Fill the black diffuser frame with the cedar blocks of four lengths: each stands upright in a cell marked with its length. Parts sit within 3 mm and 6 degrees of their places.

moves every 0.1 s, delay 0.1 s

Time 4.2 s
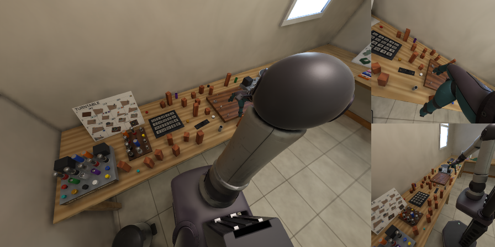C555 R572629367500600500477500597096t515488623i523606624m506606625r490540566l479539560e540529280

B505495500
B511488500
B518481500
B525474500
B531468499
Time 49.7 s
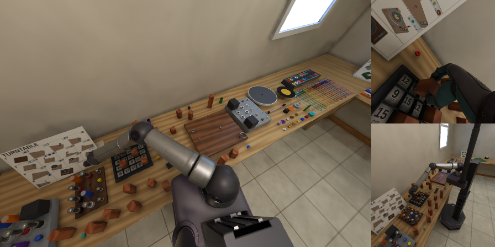C555 R383708336527595516453499588035t515520624i524569625m506569625r490542557l478542551e460610313

R501515496
R501517497501500500500
R501517499
R501516499
R501512499
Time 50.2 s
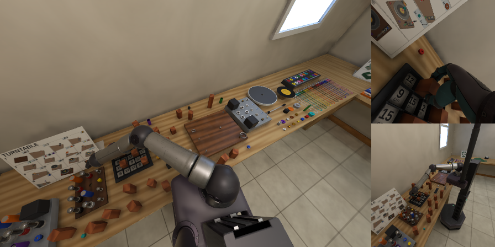C555 R383714335527595516453499588035t515520624i524569625m506569625r490542557l478542551e459615311

hold
hold
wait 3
Rt501515497i499492498m500493497r500501499
R501498499t500505499i500497499m500497499r500501500
Rt500499500i500501500m500501500r500499500
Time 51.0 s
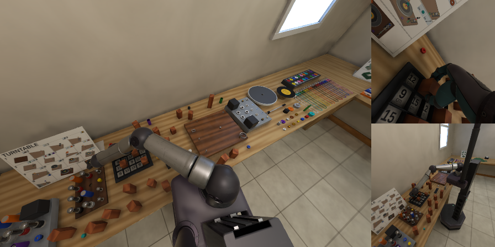C555 R383717335527595516453498588035t515520624i524569625m506570625r490542556l478542551e458618310

Rt500497500i500503500m500503500r500499500
Rt500496500i500505500m500505500
Rt500484500i500519500m500518500r500499504l500499504
Rt500489500i500516500m500516500l500499503
Ri500510500m500510500r500499507l501498505
Rl500500503
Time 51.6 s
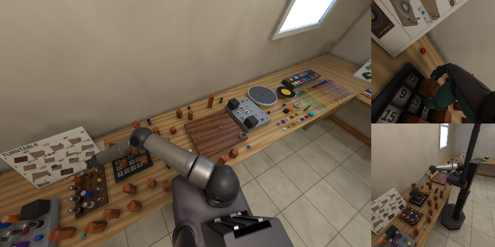C555 R383716335527595516453498588065t514506625i524586626m507586625r490541559l478541553e458617310

R501495500r500500504l500500503
R501486500r500500502l500500502
R505475501r500500502
R513464505499500501500l500500501
R525459512499500502500l500500501
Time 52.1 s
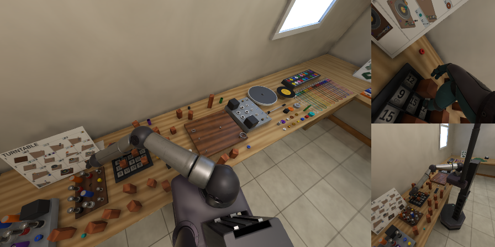C555 R383713335527595516453498588068t514505624i524588625m507588625r490540565l478540558e459615311

R540463521498499503500
R551471527498499504500
R559480532497499504500
R563486533497499504500l501499501
R564490534497498504500
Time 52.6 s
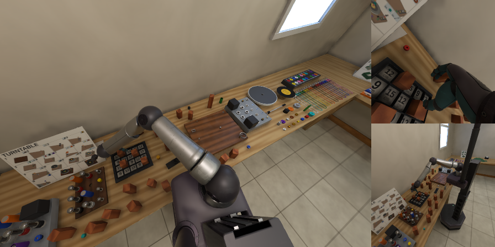C555 R395701342524596515452498588068t514505624i524588625m507588625r490540566l478540559e471596324

R565493534496498505500e553471532
R565495534496498505500e555475529
R565496534496499506500e557477526
R564496534496499506500e557479522
R564496534496499505500e558481519
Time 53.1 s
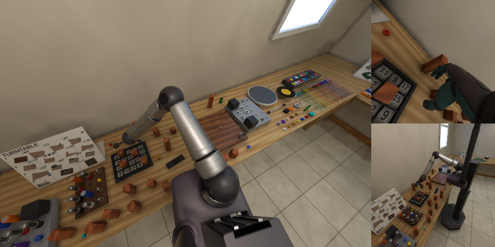C555 R422698357516598510450499587068t514505624i524588625m507588625r490540566l479539560e492584337

R565496534496498505500
R565497534497498505500
R565499534497498505500
R564501534497498505500e560494509
R564505534496499505500e561500509
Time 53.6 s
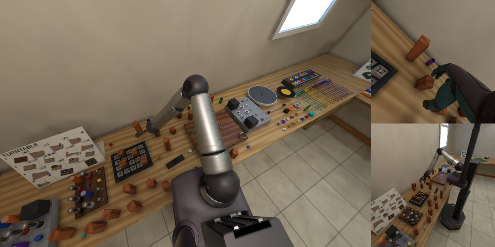C555 R444697370509599506449499586068t514505624i524588625m507588625r490540566l479539560e515577343

R563510533497499505500
R560517532497499505500
R552524527497499504500
R538528519498499503500
R523526511499499502500
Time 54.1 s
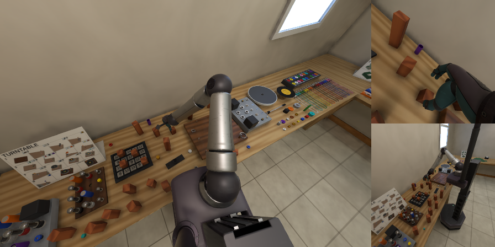C555 R470702384502600501447500585068t514505624i524588625m507588625r490540566l479539560e537580347

R512518505
R505509502500500501500
hold
hold
hold
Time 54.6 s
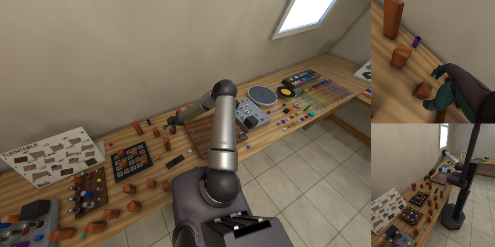C555 R475709387500600500446500584068t514505624i524588625m507588625r490540566l479539560e543587349

hold
hold
hold
R500500499
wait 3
R500507499t501506500i499495500m500495500
R500515500500499500500e502517505
R500522500t500505500i500495500m500495500e502525507
R500524500t500505500i500495500m500495500e503527507
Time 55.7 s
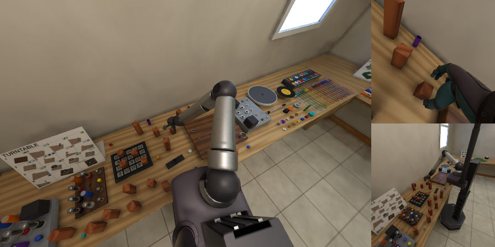C555 R475711387500600500446500584060t515509624i523584626m507584625r490540566l479539560e543589350

R500522499i500495500m500495500e502524506
R500517499500500500500t500504500i500495500m500495500e503518504
Rt500504500i500495500m500495500
Rt500504500i500495500m500495500
Rt500504500i500495500m500495500
